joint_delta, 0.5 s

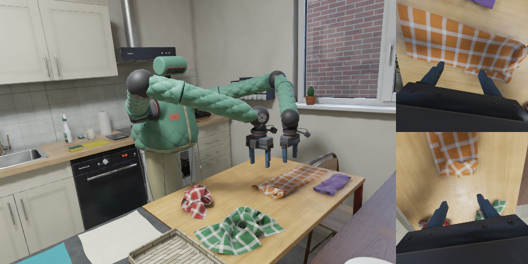R joints 113 24 -122 92 -69 68 -34, 836 -56 302, 0 0 -100, 100 4 0, 68. L joints 108 39 -120 98 101 -70 54, 820 207 247, 0 0 -100, 1 -100 0, 81. Torso joints 693. Base. Camera 1498 -898 707, -77 60 -23, 63 78 -8

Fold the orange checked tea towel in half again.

R500500500501499499501500 L452466497457480532510490 T501 B500500500
